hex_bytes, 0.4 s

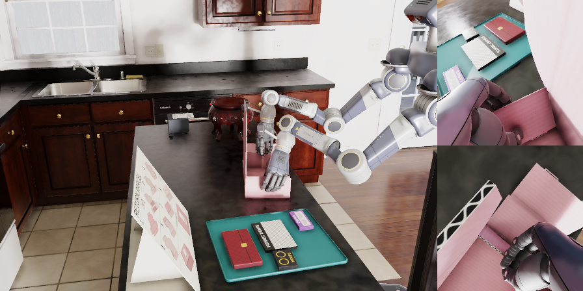R 166 673 1587, -10 63 -77, -7 76 64, 0, tips 12 38 123, 21 45 120, 4 47 124, -11 44 118, -25 48 107. L 158 696 1347, -37 92 15, 8 -13 99, 27, tips 15 -25 124, 21 -66 125, 4 -67 125, -13 -66 121, -27 -66 110. Base. Camera 750, -1 37 93, 100 2 0

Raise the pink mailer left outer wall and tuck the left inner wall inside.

7FF8027FD800800800FFF8008008008008008008008008008008008008008008007DD78384C9B9836805F0E8027BB7F88048367F88008187F97FF7FB80680080C800800800800
